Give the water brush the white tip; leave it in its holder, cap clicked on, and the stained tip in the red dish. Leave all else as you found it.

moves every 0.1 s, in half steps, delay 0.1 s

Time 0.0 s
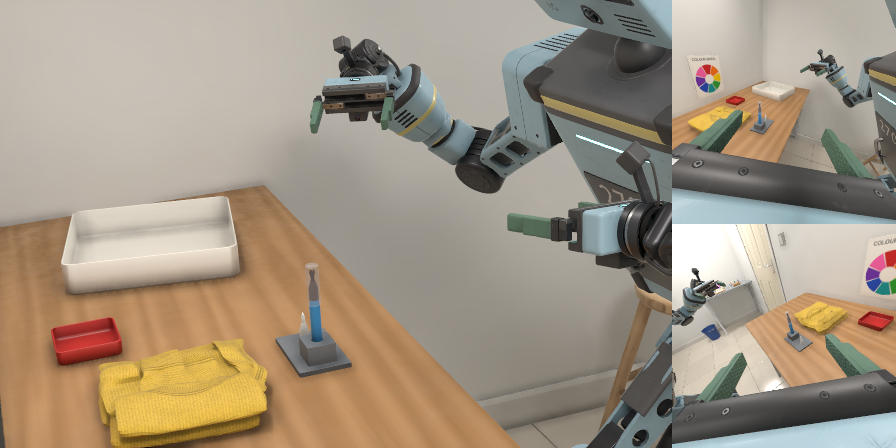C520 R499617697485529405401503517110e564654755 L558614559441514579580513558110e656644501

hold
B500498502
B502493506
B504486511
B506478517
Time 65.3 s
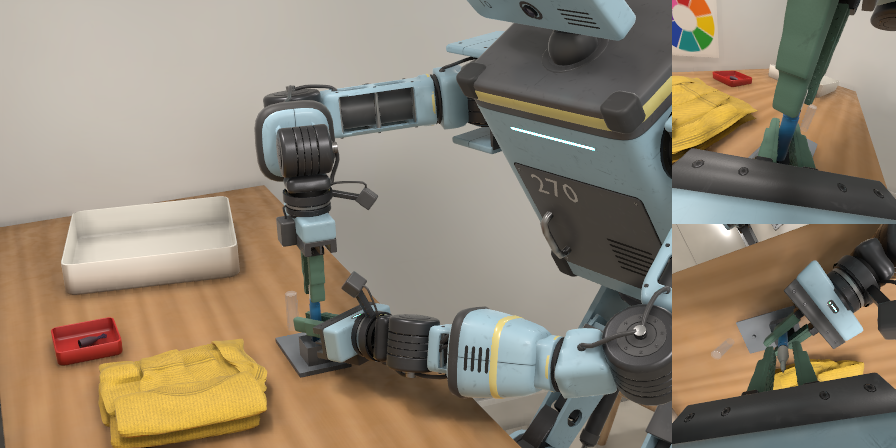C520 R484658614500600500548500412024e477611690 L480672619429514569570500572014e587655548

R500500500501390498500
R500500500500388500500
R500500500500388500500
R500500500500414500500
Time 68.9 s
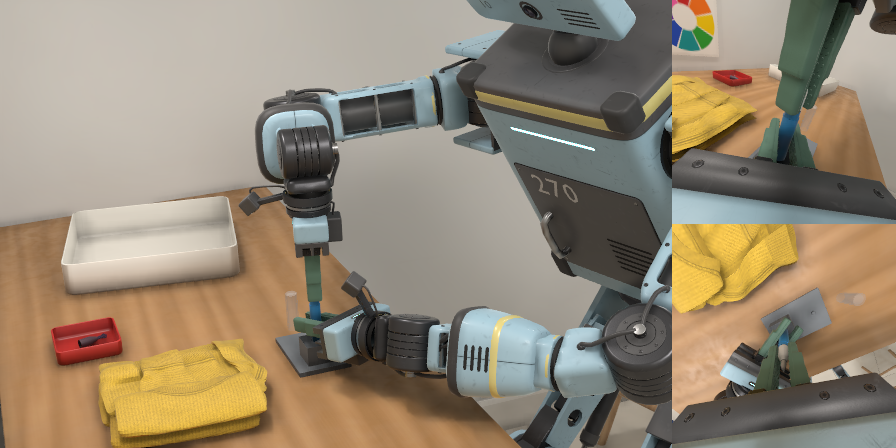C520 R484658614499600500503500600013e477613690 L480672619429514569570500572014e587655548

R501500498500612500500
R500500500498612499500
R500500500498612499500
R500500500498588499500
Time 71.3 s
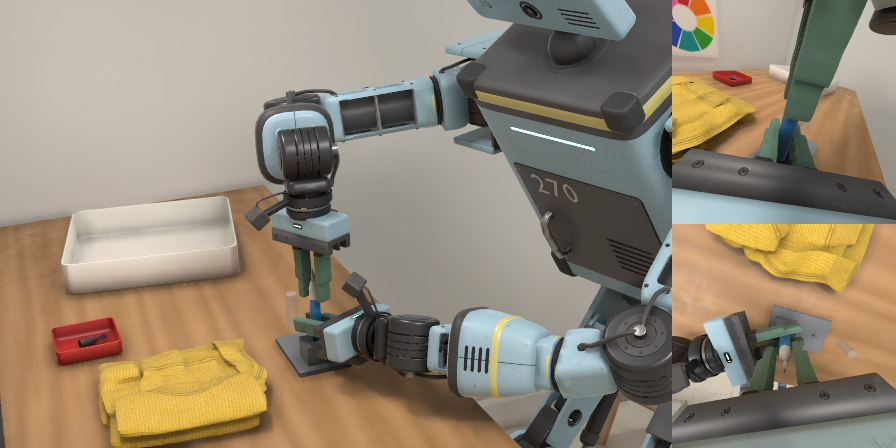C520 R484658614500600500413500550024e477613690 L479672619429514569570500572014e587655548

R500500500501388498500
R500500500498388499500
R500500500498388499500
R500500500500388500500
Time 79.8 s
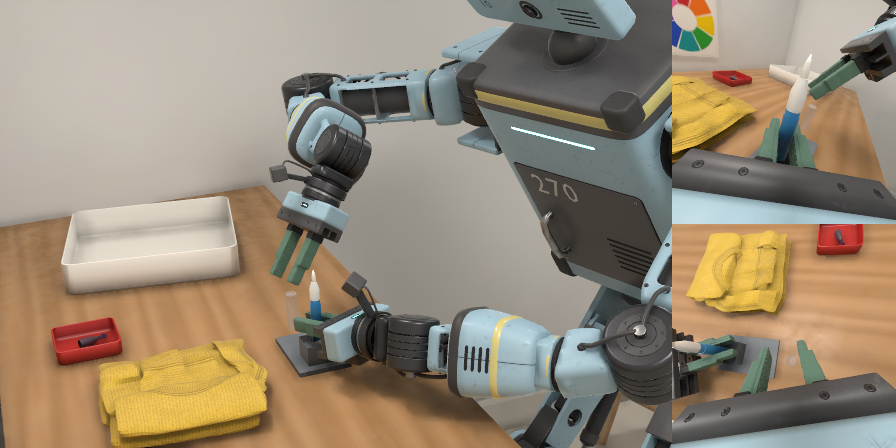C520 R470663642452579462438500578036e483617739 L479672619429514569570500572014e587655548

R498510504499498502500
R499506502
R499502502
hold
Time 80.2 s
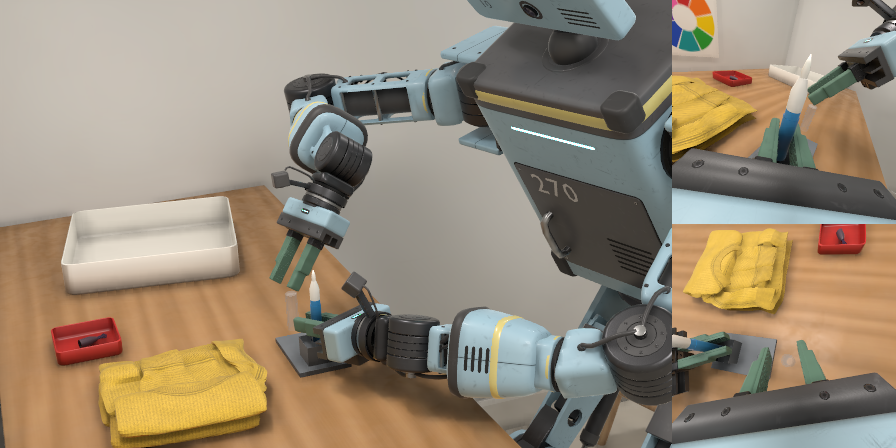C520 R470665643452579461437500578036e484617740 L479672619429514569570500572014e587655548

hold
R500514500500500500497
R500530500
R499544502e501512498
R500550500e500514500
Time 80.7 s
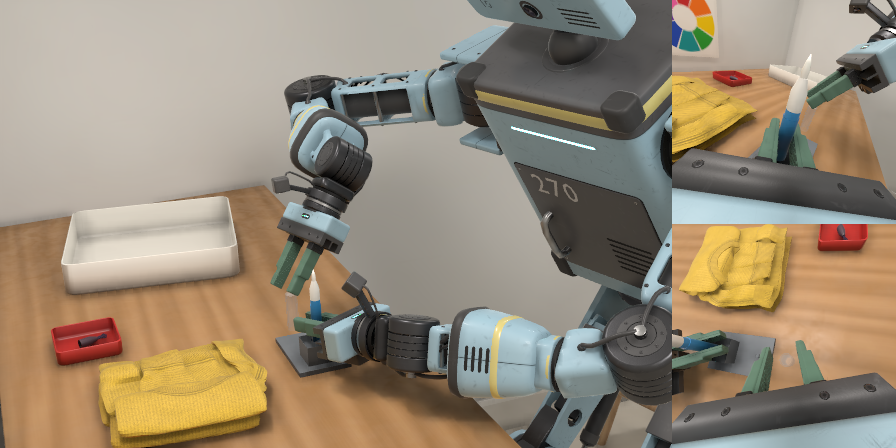C520 R470668643452579461437500578033e484619740 L480672619429514569570500572014e587655548

R500542500e500512496
R500530500e501512498
R500516500
R502508501
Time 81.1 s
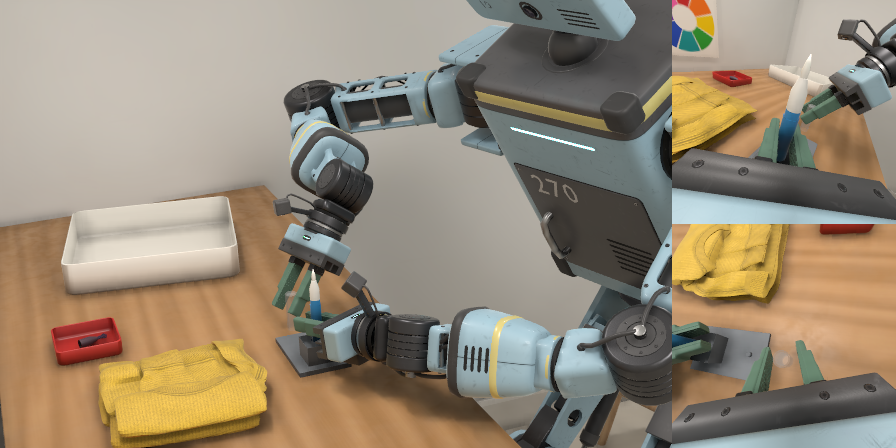C520 R470677643452579461437500578033e484622739 L480672619429514569570500572014e587655548

hold
hold
R500500500500500500467
hold
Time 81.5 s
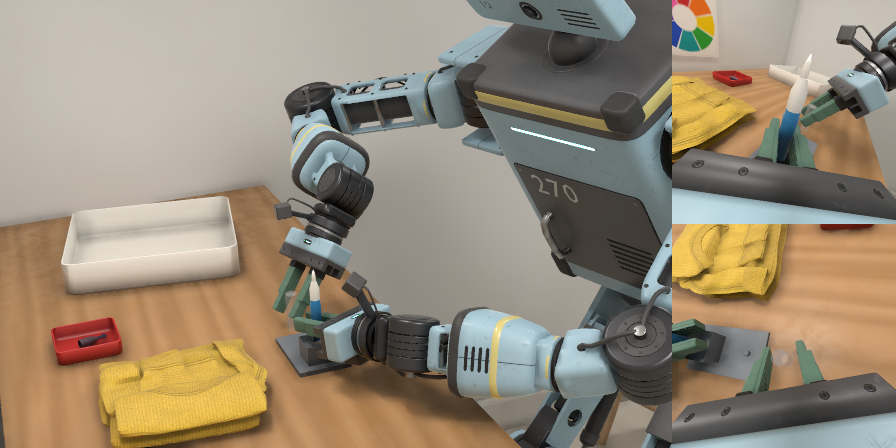C520 R470678643452579461437500578033e484622739 L480672619429514569570500572014e587655548

hold
hold
R500498500
R501488498
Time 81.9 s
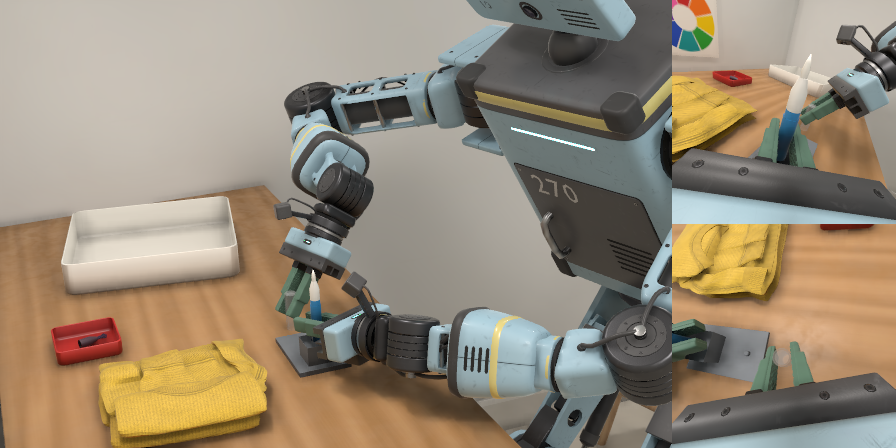C520 R470678643452579461437500578018e484622739 L480672619429514569570500572014e587655548

R502474496
R505448496
R505424494
R507410490e491462491
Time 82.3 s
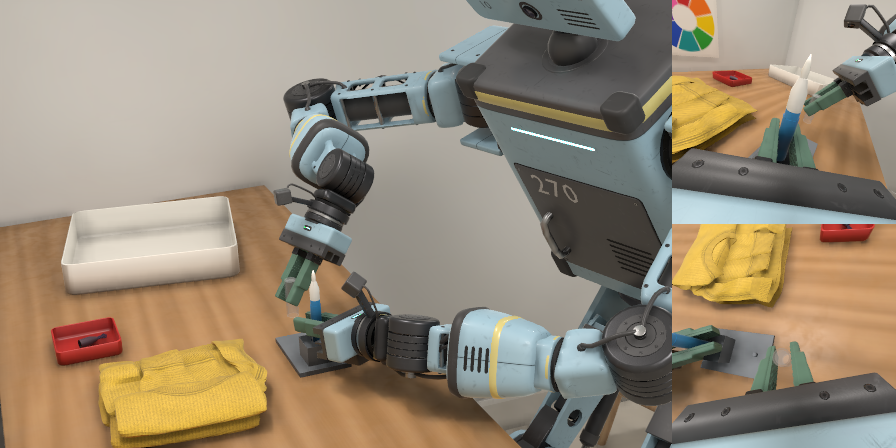C520 R470669642452579461437500578018e484620739 L479672619429514569570500572014e587655548

R512406486e489458483
R524408474500496500500e485460472
R537416463500490500500
R550434447500482500500
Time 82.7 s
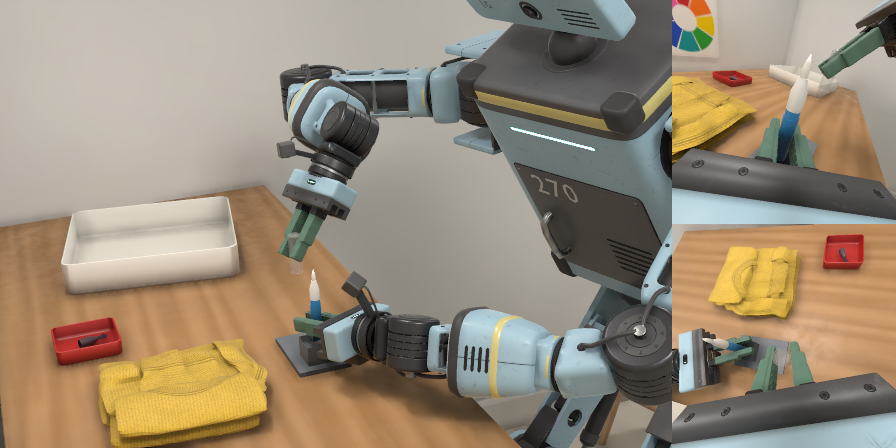C520 R475650638453579460435500576018e481612736 L479672619429514569570500572014e587655548

R559454438500478500500
R554470442500480500500
R543480455500484500500e490484450
R529486470500490500500
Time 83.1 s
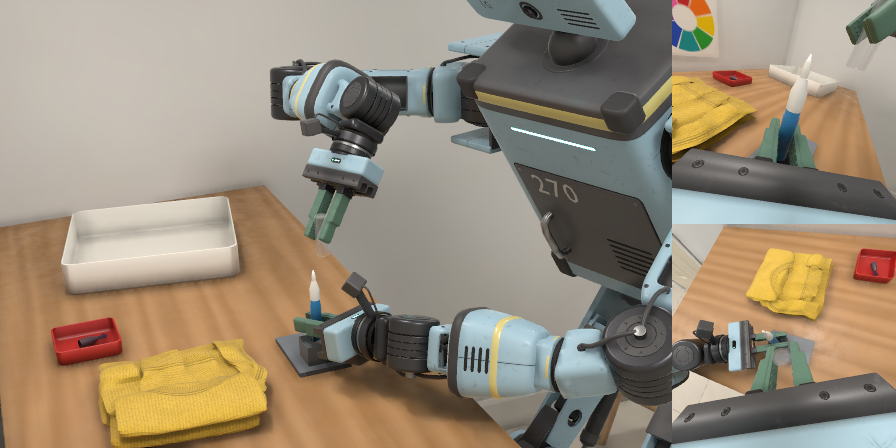C520 R487640625460579453424500566018e477606720 L480672619429514569570500572014e587655548

R519492481500494500500
R510498489
R503498495
hold
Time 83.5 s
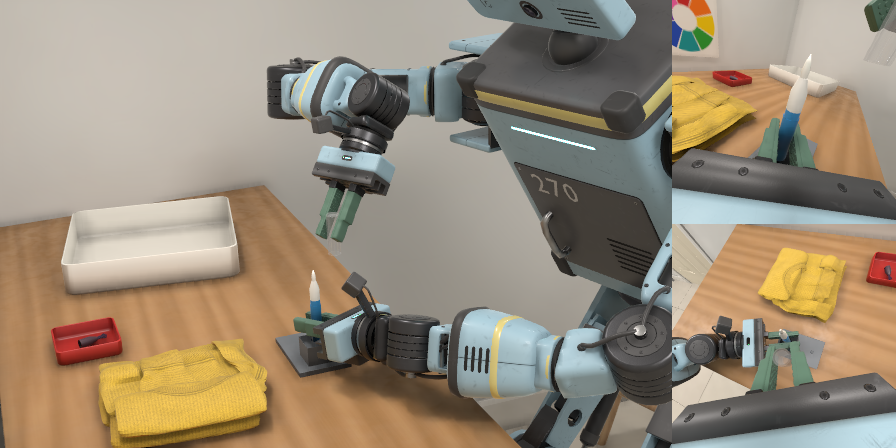C520 R490639622461579452423500563018e476606716 L480672619429514569570500572014e587655548

R500500500
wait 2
R492500489
R483502476
R471502460
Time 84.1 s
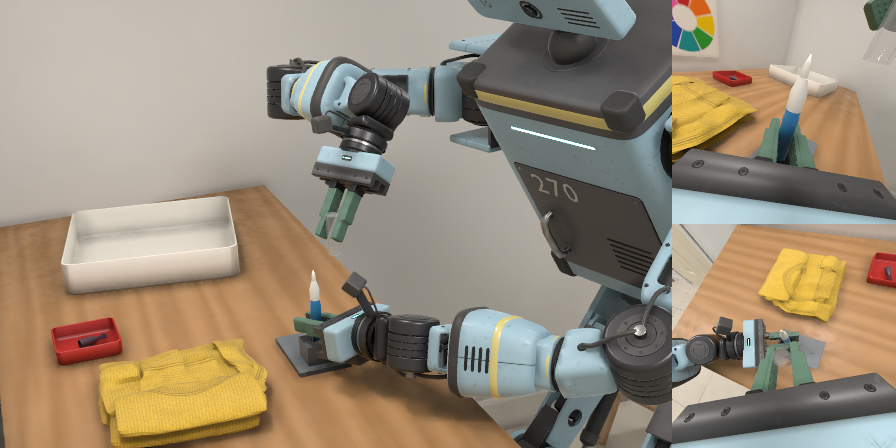C520 R489639621461579452423500564018e476606716 L480672619429514569570500572014e587655548

R465504450
R472512459
R482522475
R492536489e499514497
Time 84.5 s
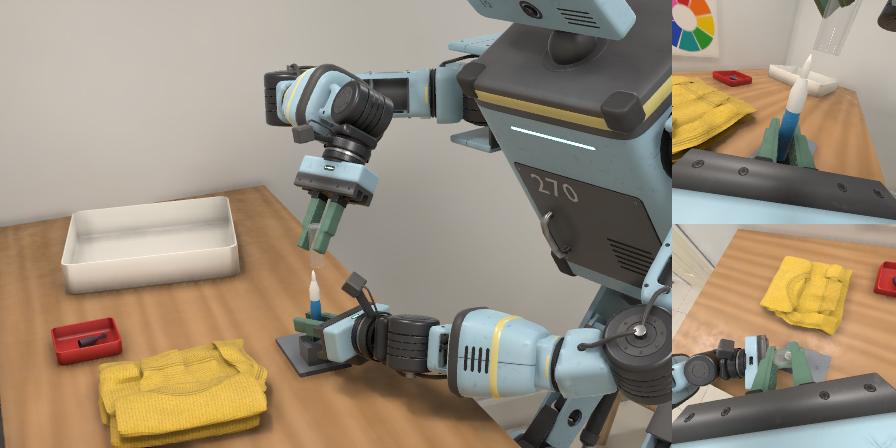C520 R483640612461579453423500563018e476607709 L479672619429514569570500572014e587655548

R499546497e499518506
R500550500
R499548502
R499540502
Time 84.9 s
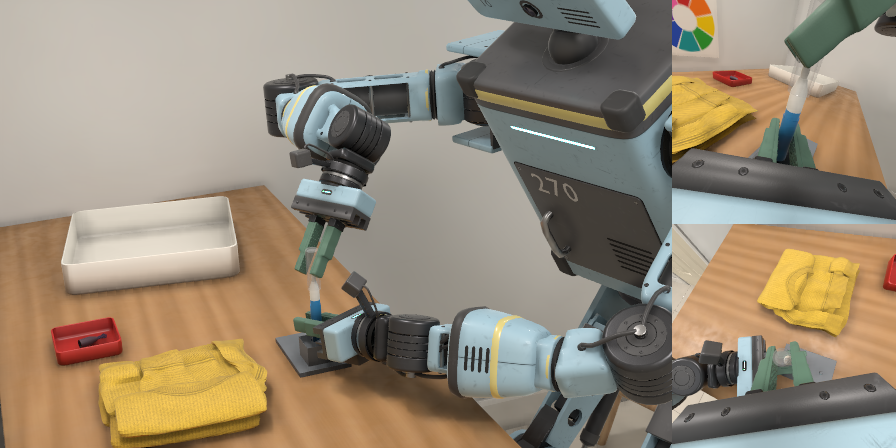C520 R482651611461579452423500564018e476613709 L479672619429514569570500572014e587655548

R502530501
R502526501
R502532501
R500534500
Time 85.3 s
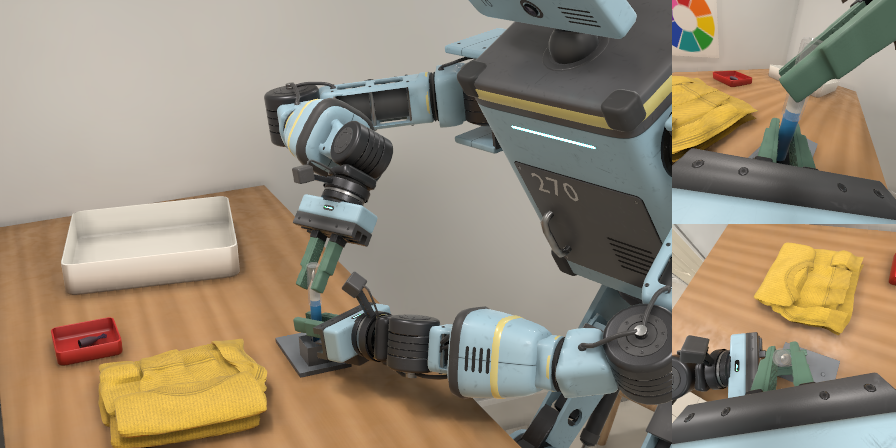C520 R482654611460578451423500564018e476614709 L480672619429514569570500572014e587655549

hold
hold
R500524500
R500514500
R500506500
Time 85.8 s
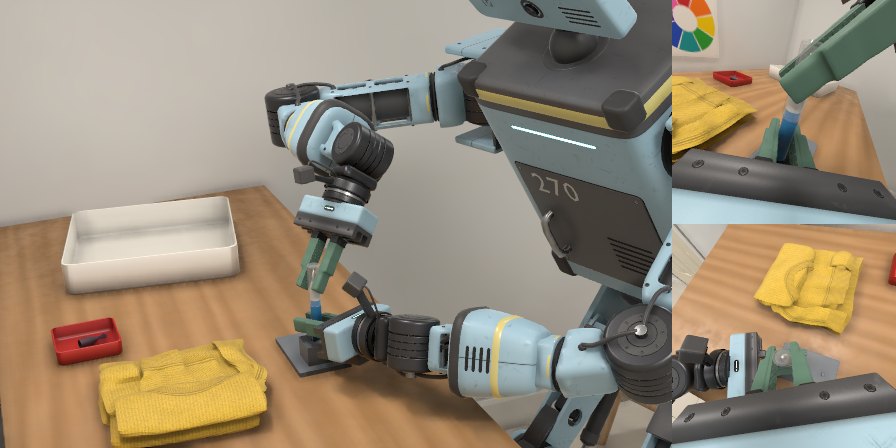C520 R482654611460578452423499564018e476615709 L480672619429514569570500572014e587655548

R500500500
R501498498
R501496498
hold
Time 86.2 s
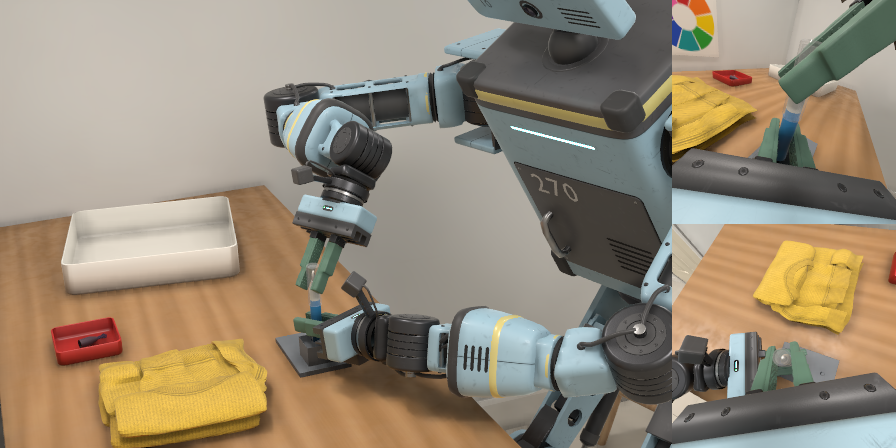C520 R482654611460579453423499564018e476615709 L480672619429514569570500572014e587655548

hold
R502496501
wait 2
R500498500
R500500500499498497528 L500502500500500500532
hold
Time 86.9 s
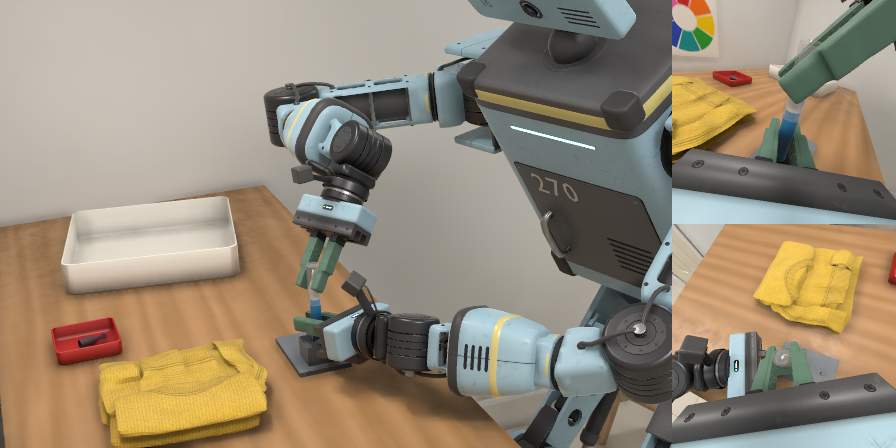C520 R482654611461579452422500563021e476614709 L479672619429514569570500572014e587654548

hold
hold
hold
hold
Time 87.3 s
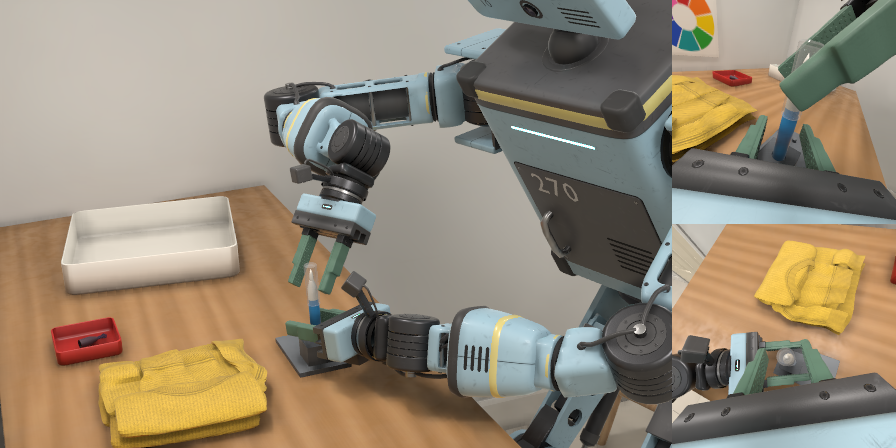C520 R482654611461579452422500563046e476614710 L480672619429514569570500572046e587655548

R502500501 L501500498
R503492504e499488502 L508498493
R505478507 L517494484
R511454513 L532488469
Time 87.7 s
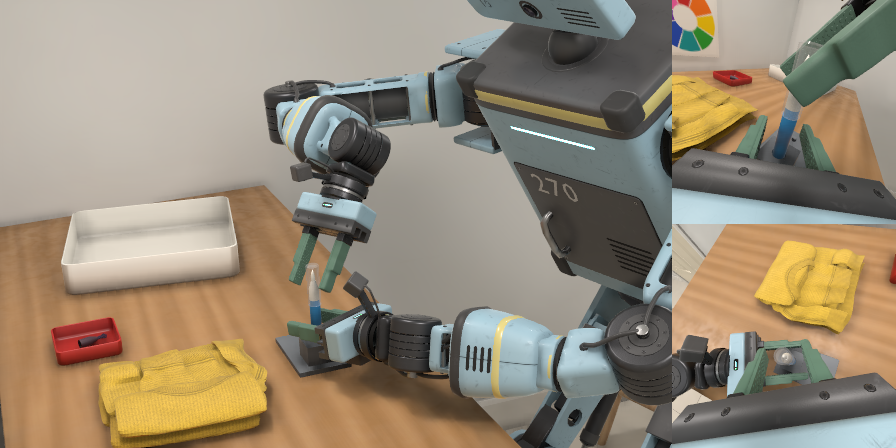C520 R482652612461579452422500563046e476613710 L481672618429514569570500572046e588655547

R517434520 L545482456
R519426523 L552480448
R519428521 L550482451
R512446515e502468505 L538488466
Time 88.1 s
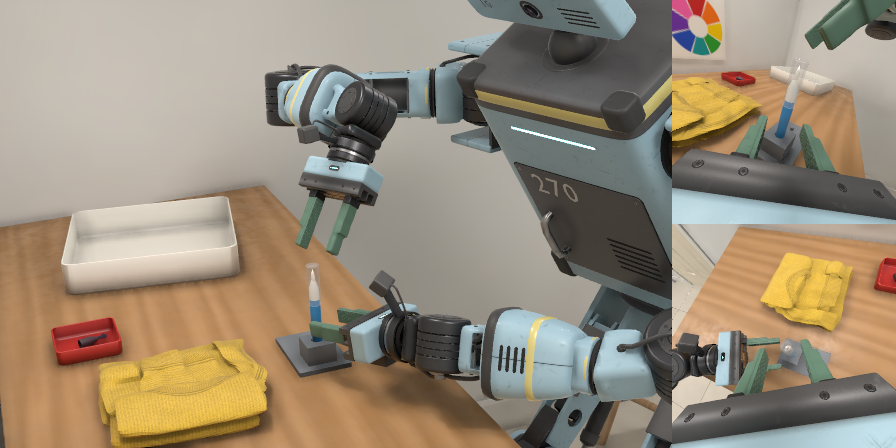C520 R486637616462579452422500563046e476605712 L491668607429514569570500572046e600652538

R506466510e503472504 L524492479
R502486505e503484499 L512496490
Re501498498
hold
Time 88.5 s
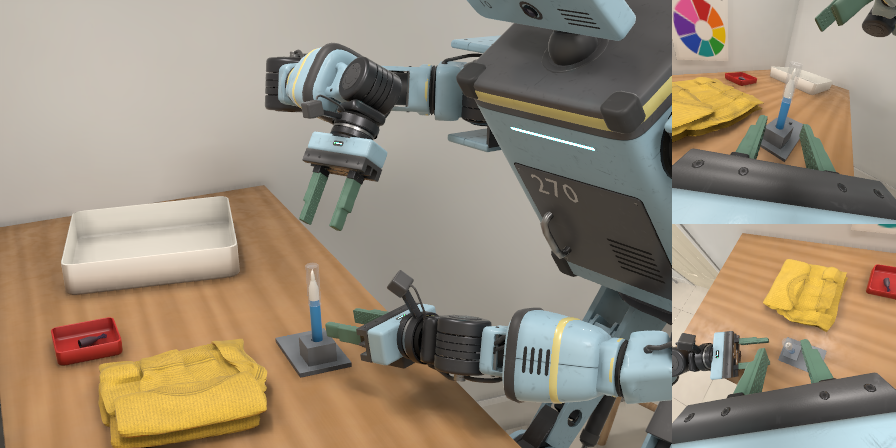C520 R487632618461579452422500563046e476602713 L495666604429514569570500572046e604651535

hold
hold
hold
hold
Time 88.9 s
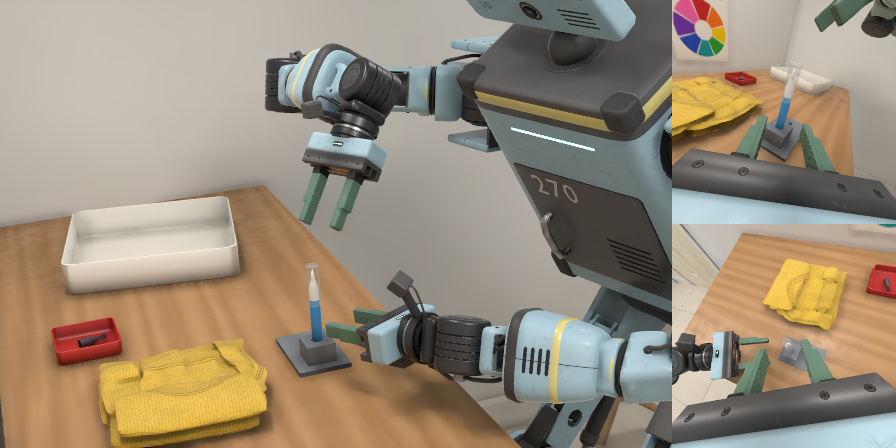C520 R487632618462579452422500563046e476602713 L495666604429514569570500572046e604651535

hold
hold
hold
hold
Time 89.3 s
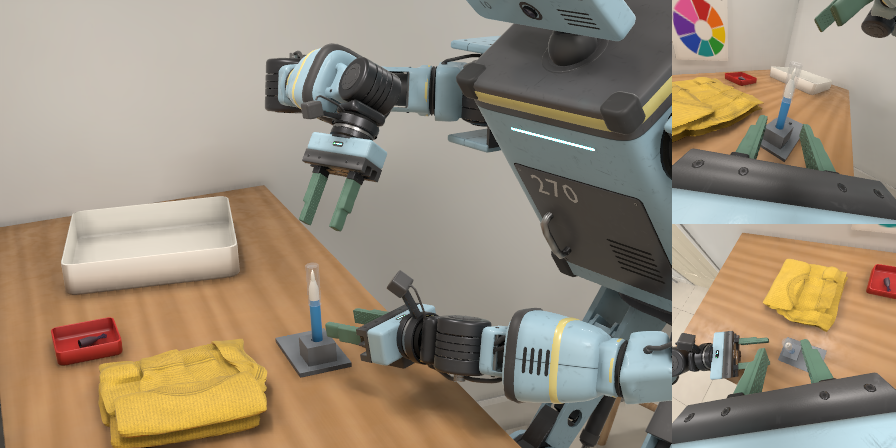C520 R487632618462579452422500563046e476602713 L495666604429514569570500572046e604651535

hold
hold
hold
hold
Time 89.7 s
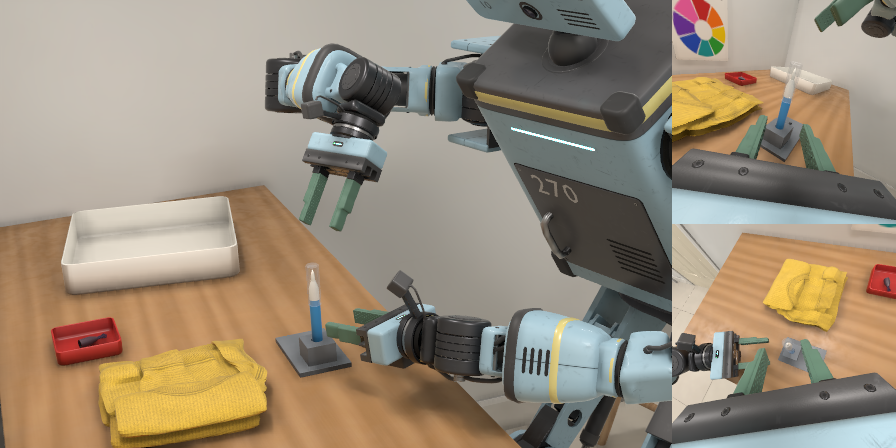C520 R487632618462579452422500563046e476602713 L495666604429514569570500572046e604651535

done
